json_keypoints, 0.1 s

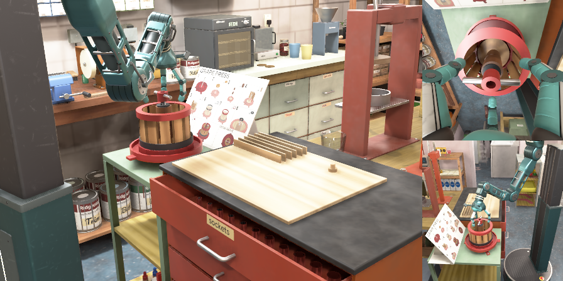R 514 207 141, 0 4 -100, -72 -69 -3, 110, tips 0 -63 152, 54 31 152, -55 32 153. Base. Camera -541 -871 481, 73 61 -32, 63 -77 -4
{"arm": {"points": [514.1, 202.2, 260.8, 560.9, 251.9, 142.8, 467.2, 162.6, 139.1], "thumb": [0.0, -63.5, 152.2], "index": [54.3, 31.3, 152.3], "middle": [-54.6, 31.5, 152.7]}, "base": [0.0, 0.0, 0.000]}

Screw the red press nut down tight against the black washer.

{"arm": {"points": [514.1, 202.3, 260.9, 562.1, 253.0, 142.9, 466.1, 161.6, 139.1], "thumb": [0.0, -64.7, 152.1], "index": [56.0, 32.2, 152.2], "middle": [-55.8, 32.7, 152.6]}}
